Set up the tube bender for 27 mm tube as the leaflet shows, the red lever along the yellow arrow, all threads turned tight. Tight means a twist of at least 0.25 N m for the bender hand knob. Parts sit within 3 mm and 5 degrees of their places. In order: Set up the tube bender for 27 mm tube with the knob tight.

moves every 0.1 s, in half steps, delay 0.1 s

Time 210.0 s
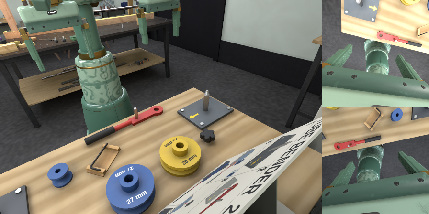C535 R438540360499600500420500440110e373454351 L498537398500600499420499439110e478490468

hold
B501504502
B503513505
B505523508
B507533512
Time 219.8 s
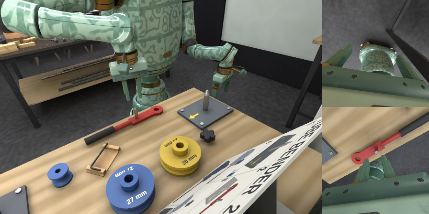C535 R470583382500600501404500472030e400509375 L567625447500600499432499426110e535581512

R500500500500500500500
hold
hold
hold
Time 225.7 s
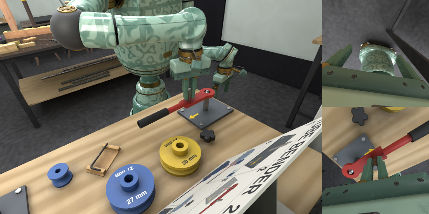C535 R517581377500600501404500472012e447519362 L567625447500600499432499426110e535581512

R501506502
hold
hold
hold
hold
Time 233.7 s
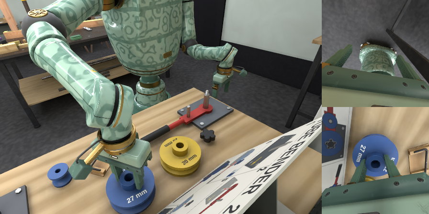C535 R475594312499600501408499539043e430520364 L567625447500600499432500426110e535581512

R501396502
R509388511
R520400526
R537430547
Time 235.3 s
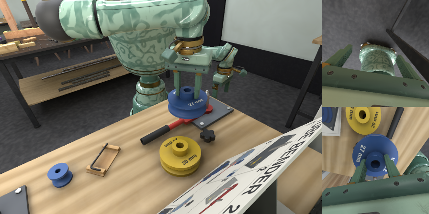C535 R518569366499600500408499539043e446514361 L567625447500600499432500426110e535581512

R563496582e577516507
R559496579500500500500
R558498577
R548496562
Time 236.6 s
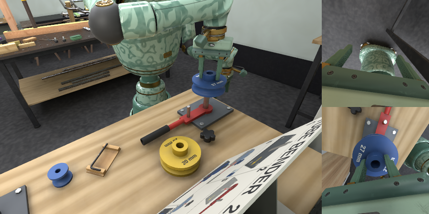C535 R536571390499600500408499539043e468518365 L567625447500600499432499426110e535581512

R497502503
R497504503
R498504501
R498504501501500497500
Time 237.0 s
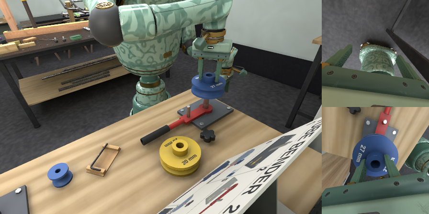C535 R535573390499600500408499539043e468519366 L567625447500600499432499426110e535581512

R497504503
R497504503
R498504501
R498504501
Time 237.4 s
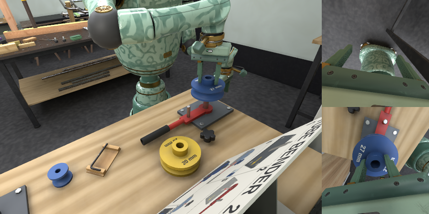C535 R535575390500600501408500539043e467521366 L567625447500600499432499426110e535581512

R499504503
R499504503
R499504503
R500502500
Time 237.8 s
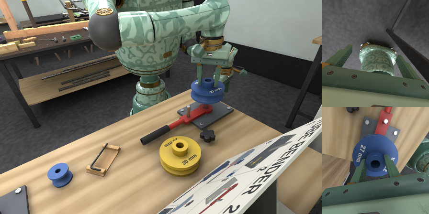C535 R535578390500600501408500539043e467522366 L567625447500600499432499426110e535581512

R500498500
hold
hold
R499506503
R499522503
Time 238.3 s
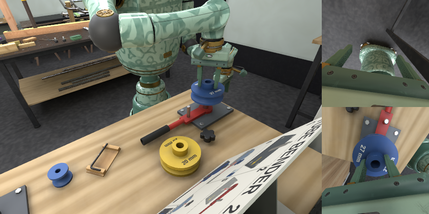C535 R535578390500600501408500539043e467523366 L567625447500600499432499426110e535581512

R498532501
R500532500e499526507
R499526503
R499518503
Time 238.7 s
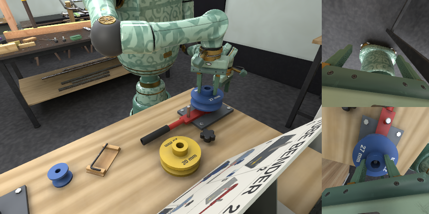C535 R535587390500600501408500539043e466529368 L567625447500600499432500426110e535581512

R499512503
R500508500
R500502500
hold
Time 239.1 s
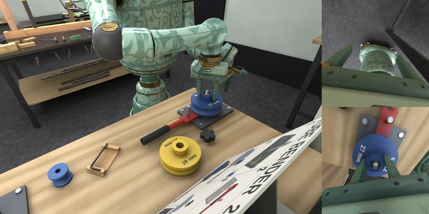C535 R535591390500600501408499539043e466530368 L567625447500600499432499426110e535581512

hold
R500494500
hold
hold
hold
R498494501500500500500
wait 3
R501498502500500500520
hold
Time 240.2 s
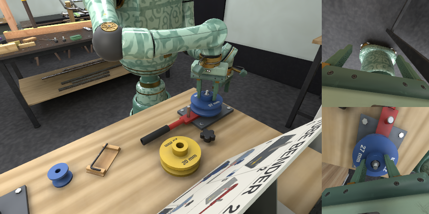C535 R535591390500600501408499539048e466530368 L567625447500600499432499426110e535581512

hold
hold
R498496501
R498478501
R495458498499500498500
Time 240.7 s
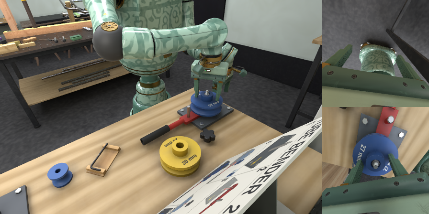C535 R535590390500600501408499539063e466530368 L567625447500600499432499426110e535581512

R481442491
R464440481498500501500
R439458463
R416482451
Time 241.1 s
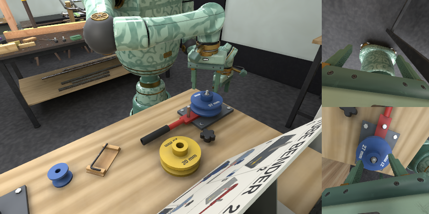C535 R530578387501600500408501539063e458522364 L567625447500600499432499426110e535581512

R407494444
R408498445
R406500446
R408500445
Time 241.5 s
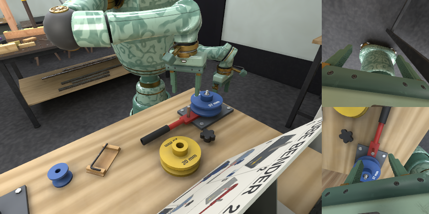C535 R512576376501600500408501539063e441519362 L567625447500600499432499426110e535581512

R410500445
R408502445
R408502445
R410502447499500503500
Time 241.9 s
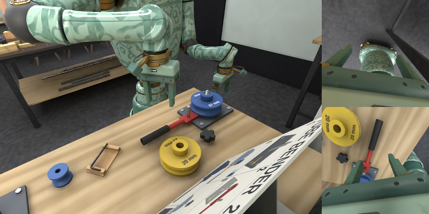C535 R489577362501600500408501539063e415513367 L567625447500600499432499426110e535581512

R410504447
R410506447
R408508445
R410510445
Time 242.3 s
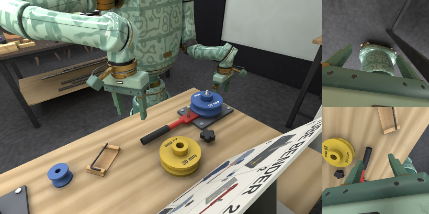C535 R469578349500600500408500538063e401508374 L567625447500600499432499426110e535581512

R410510447
R410510445
R408512445
R410512447
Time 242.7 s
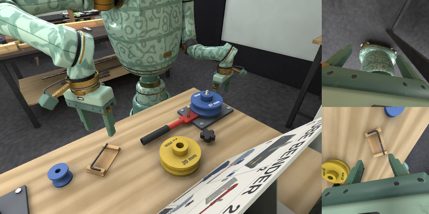C535 R449581337500600500408500538063e394504380 L567625447500600499432499426110e535581512

R410512447
R416512451
R434510461
R453506472
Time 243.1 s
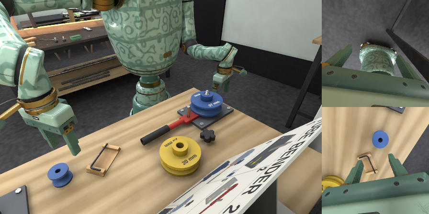C535 R432583326500600500408500538063e392503381 L567625447500600499432499426110e535581512

R478502488
R494500496
R500500500
hold
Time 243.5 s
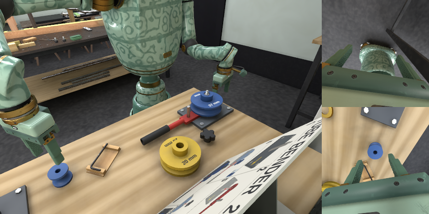C535 R426584322500600500408500539063e392504381 L567625447500600499432499426110e535581512

hold
R501502502
R501518502
R502536499
R502550499
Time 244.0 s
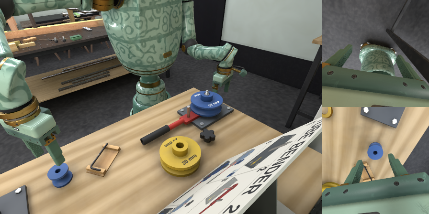C535 R426586323500600500408500539063e393504381 L567625447500600499432499426110e535581512

R500558500
R501552502500500500500
R501538502
R500520500500500500500
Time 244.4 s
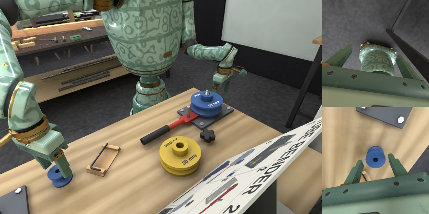C535 R426598322500600500408500539063e396508378 L567625447500600499432499426110e535581512

hold
hold
hold
R500500500500500500460
R500500500500500500460
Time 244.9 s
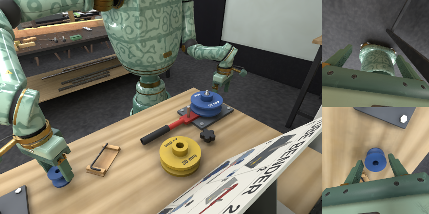C535 R426600322500600500408500539063e397509377 L567625447500600499432499426110e535581512

R501498502500500500460
R501498502500500500490
R500498500500500500490
R500498500500500500490
hold
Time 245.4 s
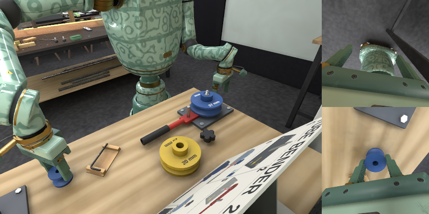C535 R426601322500600500408499539049e397509377 L567625447500600499432499426110e535581512

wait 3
R498476501
R498450501
R501422502
R501402502
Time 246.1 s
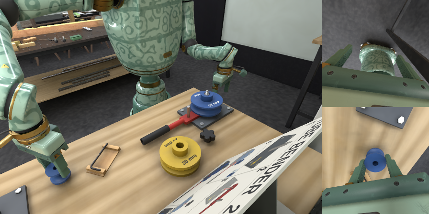C535 R426595322500600500408500539049e395507378 L567625447500600499432500426110e535581512

R503392503
R515402509
R546436526e492498506
R579470543500502500500
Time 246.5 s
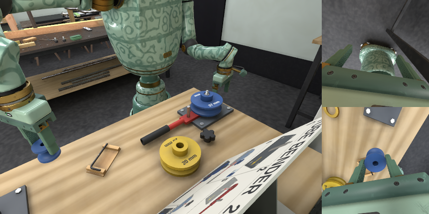C535 R428574323500600500408500539049e391501383 L567625447500600499432500426110e535581512

R595486551
R599492554
R596496553501502497500
R596498553
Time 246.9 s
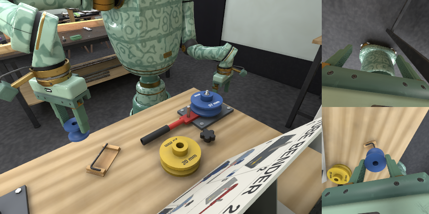C535 R447569334499600500408499539049e393503381 L567625447500600499432499426110e535581512

R595498551500502500500
R596500553500502500500
R596504553
R593508552
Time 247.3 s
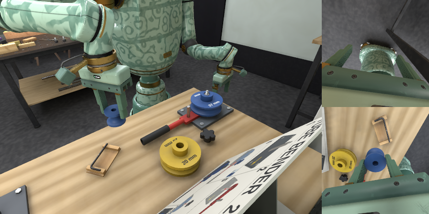C535 R468570345499600500409500541049e402508374 L567625447500600499432500426110e535581512

R593512552502502499500e568522465
R593512552
R595512551499502498500
R593516552
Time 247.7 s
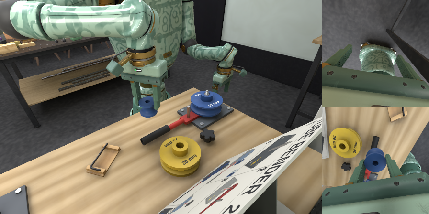C535 R488572357499600500409499542049e417513366 L567625447500600499432500426110e535581512

R593518552502502499500
R588518550
R571514540
R549510529500500500500
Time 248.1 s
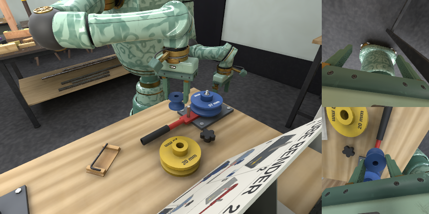C535 R511577370499600501410499543049e441521362 L567625447500600499432500426110e535581512

R523504514
R506500504
hold
hold
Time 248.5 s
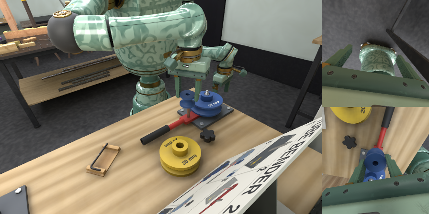C535 R515578372499600501410499544049e445521363 L567625447500600499432499426110e535581512

R505504511
R511510521
R509516522
R507520517
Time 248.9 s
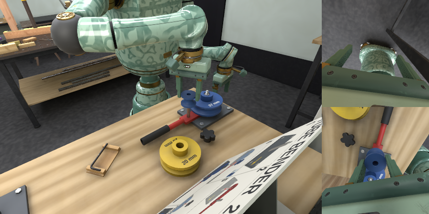C535 R517580375499600501410499544049e446522363 L567625447500600499432499426110e535581512

R504514509
hold
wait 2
R498500501
R498504501
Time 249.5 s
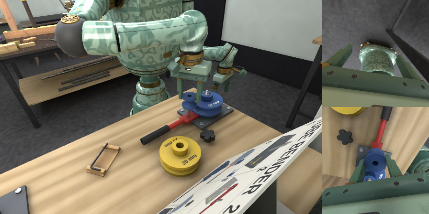C535 R518583377499600501410499543049e447524363 L567625447500600499432499426110e535581512

R498508501
R500510500
R501510502
R500512500
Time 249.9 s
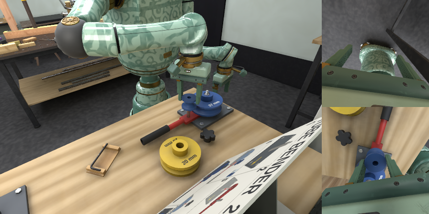C535 R517584377499600501410498543049e447525363 L567625447500600499432499426110e535581512

R500512500
hold
hold
hold
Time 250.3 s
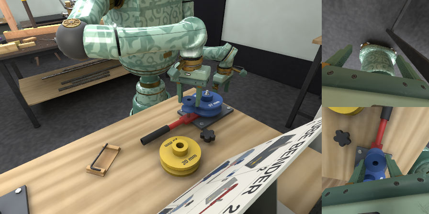C535 R517586377499600501410498544049e447526364 L567625447500600499432499426110e535581512

R500514500501500497500
R501530502
R501534502
R503528501
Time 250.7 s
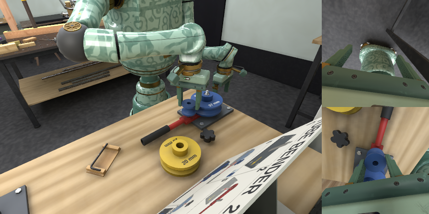C535 R517592377500600502410499543049e447529364 L567625447500600499432499426110e535581512

R503522501
R501516502
R501508502
hold
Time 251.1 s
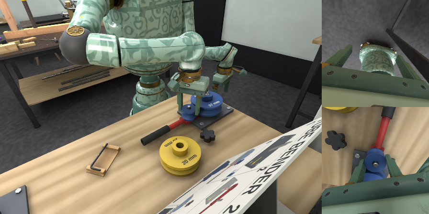C535 R517595377500600501410499544049e447530365 L567625447500600499432499426110e535581512

hold
R500498500
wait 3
R501500502500500500513
hold
R500500500
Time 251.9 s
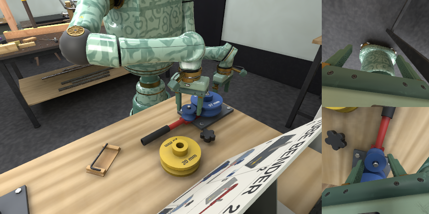C535 R518595377500600501410499543062e447530365 L567625447500600499432499426110e535581512

hold
R498492501
R500472500
R500448500
